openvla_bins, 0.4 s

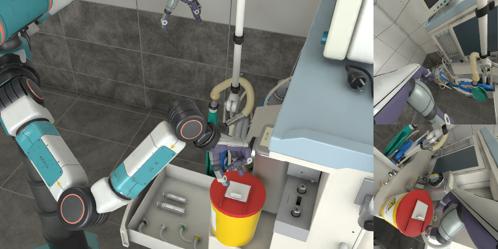R 114 125 1001, 27 92 29, 69 -40 60, 22, tips 15 19 122, 15 76 123, 6 36 87, -8 32 78, -18 33 70. L -14 -313 1263, 0 74 67, -92 26 -29, 93, tips 15 10 122, 21 -103 119, 4 -105 123, -13 -106 119, -28 -101 98. Camera 1225, 0 -74 -67

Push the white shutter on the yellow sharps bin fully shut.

95 110 105 128 128 128 127 129 117 128 128 139 126 128 128 128 128 128 128 128 128 128 128 128 128 128 128 128 255 128 128 128 128 128 128 128 128 128 128 128 128 128 128 128
